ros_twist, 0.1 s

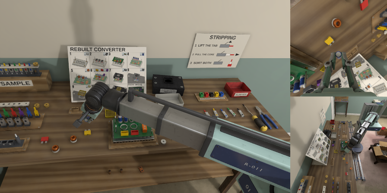R 697 -475 93, 27 -35 -89, 79 -45 42, 16. Base. Camera 595 153 753, -18 -74 -64, -98 16 9

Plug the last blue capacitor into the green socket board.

twist: {linear: {x: -0.217, y: -0.011, z: 0.079}, angular: {x: 0.83, y: -0.66, z: -0.72}}
gripper: {position: 0.000}
cmd_vel: {linear: {x: 0.000, y: 0.000}, angular: {z: 0.00}}
